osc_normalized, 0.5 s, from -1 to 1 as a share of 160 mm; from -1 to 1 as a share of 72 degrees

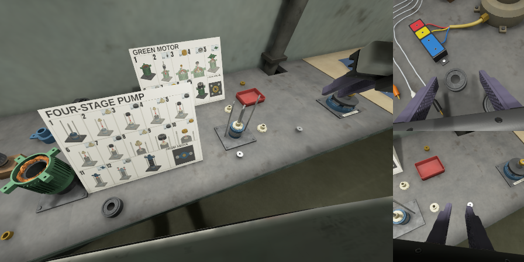R 408 -446 282, 52 -23 -82, -41 -91 0, 29. L 330 886 80, 21 55 -81, 94 -35 0, 84. Base. Camera 144 -12 528, 60 -10 -79, -16 -99 0

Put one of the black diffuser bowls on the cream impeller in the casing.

[0.000, 0.000, 0.000, 0.000, 0.000, 0.000, 0.55, -0.024, 0.102, -0.237, 0.006, 0.000, -0.025, -0.31, 0.000, 0.000, 0.000]
